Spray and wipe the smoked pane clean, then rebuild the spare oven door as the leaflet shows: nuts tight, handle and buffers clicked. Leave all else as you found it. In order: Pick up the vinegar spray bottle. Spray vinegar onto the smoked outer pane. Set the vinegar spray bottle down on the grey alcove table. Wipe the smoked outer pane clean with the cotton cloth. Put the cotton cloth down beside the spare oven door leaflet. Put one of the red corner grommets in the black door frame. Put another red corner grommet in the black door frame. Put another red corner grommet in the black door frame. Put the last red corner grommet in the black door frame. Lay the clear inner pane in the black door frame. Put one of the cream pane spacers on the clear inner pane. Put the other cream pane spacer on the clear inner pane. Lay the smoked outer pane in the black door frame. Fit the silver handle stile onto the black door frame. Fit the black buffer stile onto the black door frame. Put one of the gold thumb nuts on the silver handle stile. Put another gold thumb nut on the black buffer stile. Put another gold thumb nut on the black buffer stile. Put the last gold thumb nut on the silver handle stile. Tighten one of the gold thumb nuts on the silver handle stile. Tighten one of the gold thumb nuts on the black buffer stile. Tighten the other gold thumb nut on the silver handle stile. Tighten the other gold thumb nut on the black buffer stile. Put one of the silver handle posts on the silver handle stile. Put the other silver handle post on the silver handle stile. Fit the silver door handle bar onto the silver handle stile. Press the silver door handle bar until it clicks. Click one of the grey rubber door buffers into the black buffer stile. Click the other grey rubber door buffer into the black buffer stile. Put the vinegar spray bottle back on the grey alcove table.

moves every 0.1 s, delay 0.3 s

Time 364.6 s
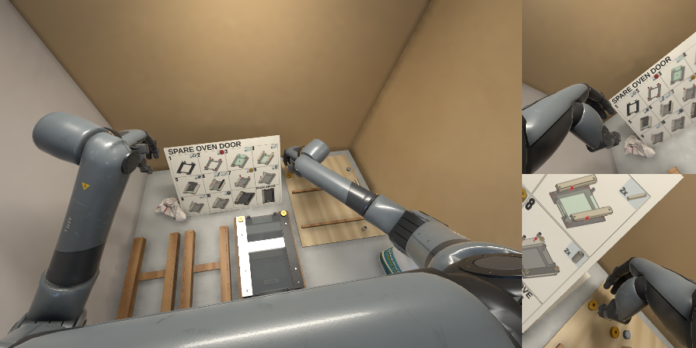C555 R531671385500600499460501592030t517524624i526570625m506570624r487540567e583601287 L424602337500600501515501401035t517479623i526428625m506427625r487460566e407607243

hold
hold
R500513499
R500525499
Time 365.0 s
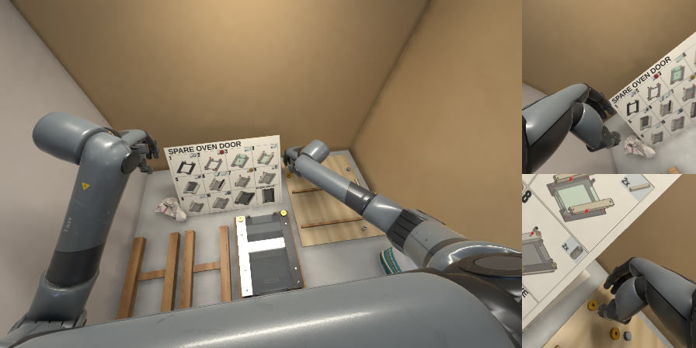C555 R531671385500600500461500592030t517524624i526570625m506570624r487540567e583601287 L424602337500600501515501401035t517479623i526428625m506427625r487460566e407607243

R501529499
R500526499
R501520499
R500513500
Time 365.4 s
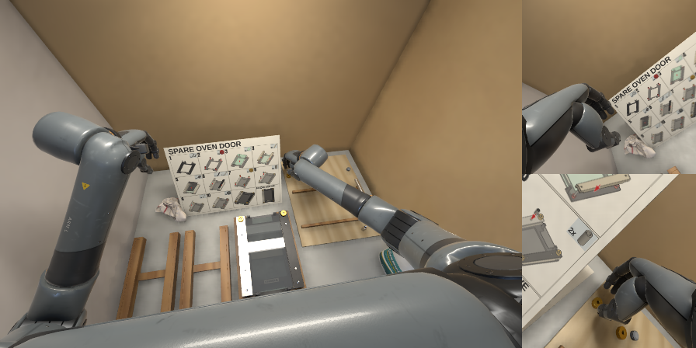C555 R531680385500600499460501592030t517524624i526570625m506570624r487540567e579602288 L424602337500600501515501401035t517479623i526428625m506427625r487460566e407607244

R500507500
hold
hold
Rt500503500i500497500m500498500
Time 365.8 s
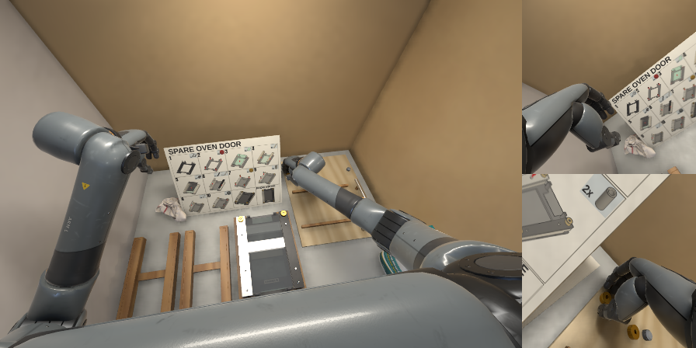C555 R531686385500600500460500592030t517523624i526570625m506570624r487540567e575603288 L424602337500600501515501401035t517479623i526428625m506427625r487460566e407607243

Rt500505500i500495500m500496500
Rt500505500
Rt500505500i500495500m500496500
Rt500505500i500495500m500496500
Rt500505500i500495500m500496500
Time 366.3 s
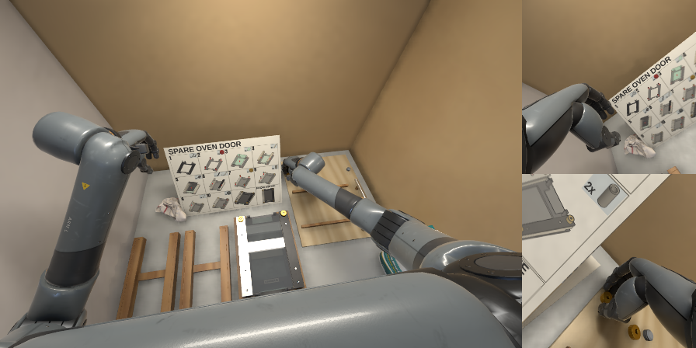C555 R531686385500600500461500592023t517527624i525566625m506567624r487540567e575603288 L424602337500600501515501401035t517479623i526428625m506427625r487460566e407607243

Rt500505500i499494500m500496501
Rt500500499i500500499m500496500
Rt500504499i500497499m500499500
Rt501508498i500496499m500499499r500500499
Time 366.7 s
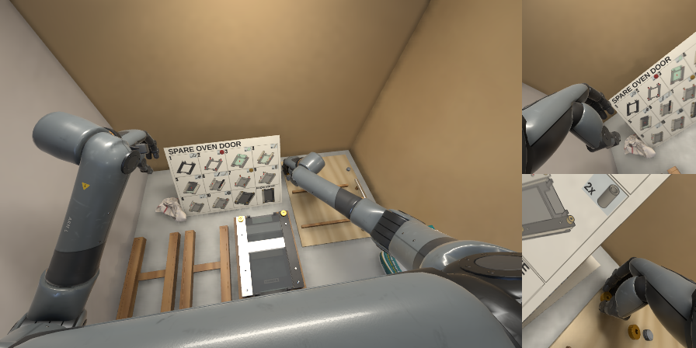C555 R531686385500600500461500592016t517530624i525562625m506563625r487540567e575603288 L424602337500600501515501401035t517479623i526428625m506427625r487460566e407607244

Rt501510498i500495499m500499499r500500497
Rt501508498i500496499
Rm500498499r500500497
R500498500r500500497
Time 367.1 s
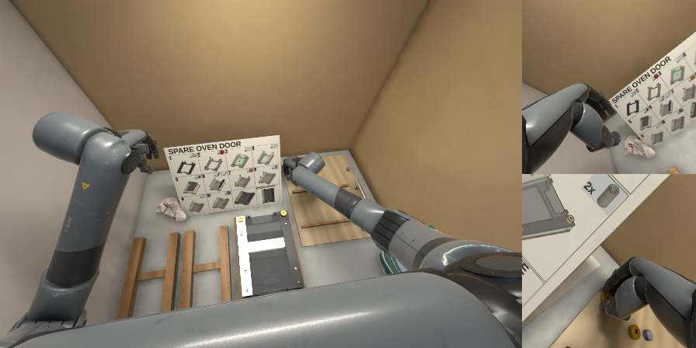C555 R531686385500600500461500592014t517531624i525562625m506562625r487540566e575603288 L424602337500600501515501401035t517479623i526428625m506427625r487460566e407607244

R500489500r500500497
R500476500i500495499m500497499r500500497
R500459499
R501448497500499500500t501508498r500501498e527488497
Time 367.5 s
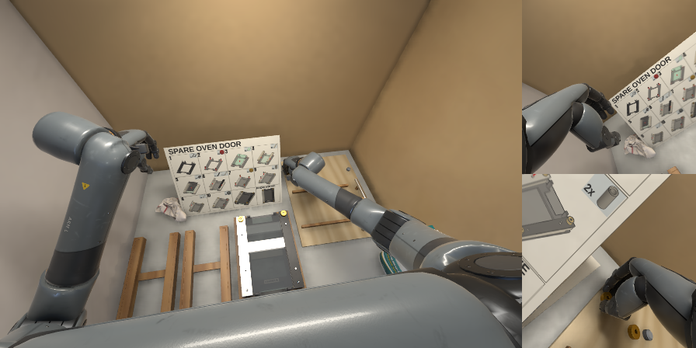C555 R531684385500600500461500592014t517531624i525562625m506562625r487540562e577603288 L424602337500600501515501401035t517479623i526428625m506427625r487460566e407607243

R500454484500495500500i500494498m500497498r500501498e531487492
R499468468499491500500t501509498
R499484451499486501500r500501498
R499495440500483501500m500497499
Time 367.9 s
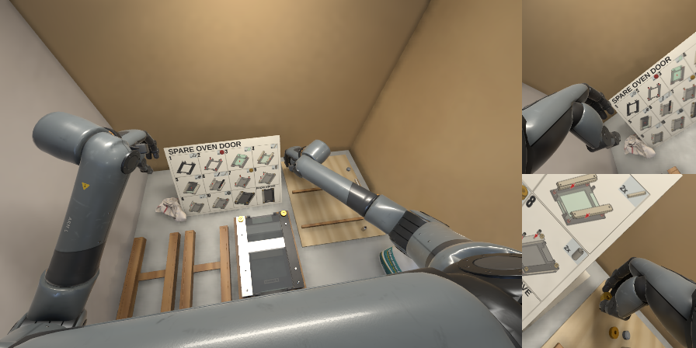C555 R531665382500600500458500591014t517531624i525562625m506562624r487541559e588599285 L424602337500600501515501401035t517479623i526428625m506427625r487460566e407607243

R499500434499482500500
R499500434499482500500
R498501434499482500500
R498502434499481500500
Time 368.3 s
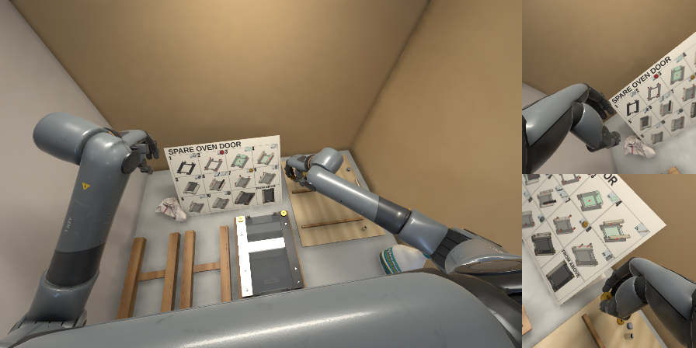C555 R531661358500600500438500579014t517531624i525562625m506562624r487542557e603595272 L424602337500600501515501401035t517479623i526428625m506427625r487460566e407607243

R499501435499481500500
R499501435499482501500
R499501433499482501500
R499501434499482500500
